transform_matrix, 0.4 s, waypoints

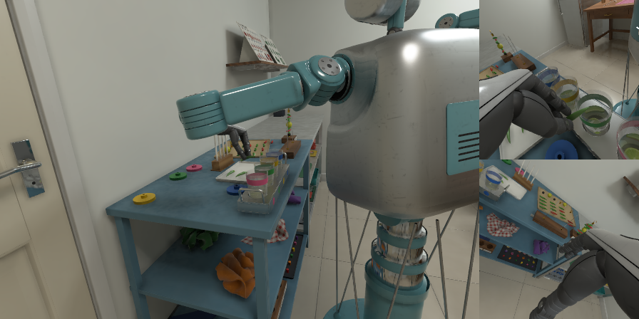R 301 -342 331, 0 0 -100, 87 50 0, 96, tips 15 -12 123, 21 106 124, 4 106 125. L 324 352 143, -32 -25 -91, -56 83 -3, 5, tips 15 -32 125, 22 -51 126, 4 -53 126. Base. Camera -482 646 378, 91 -30 -28, -33 -94 -7
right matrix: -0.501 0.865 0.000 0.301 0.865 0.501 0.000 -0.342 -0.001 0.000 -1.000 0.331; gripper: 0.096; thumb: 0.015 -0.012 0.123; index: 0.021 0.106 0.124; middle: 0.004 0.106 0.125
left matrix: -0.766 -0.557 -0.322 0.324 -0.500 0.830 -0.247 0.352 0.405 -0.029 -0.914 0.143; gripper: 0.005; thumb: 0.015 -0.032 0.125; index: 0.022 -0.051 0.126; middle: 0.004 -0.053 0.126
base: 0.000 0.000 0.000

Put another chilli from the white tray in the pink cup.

right matrix: -0.501 0.865 0.000 0.301 0.865 0.501 -0.001 -0.342 -0.001 0.000 -1.000 0.331
left matrix: -0.629 -0.614 -0.478 0.237 -0.481 0.790 -0.382 0.360 0.611 -0.010 -0.791 0.159; gripper: 0.000; thumb: 0.015 -0.040 0.123; index: 0.021 -0.047 0.125; middle: 0.004 -0.051 0.125
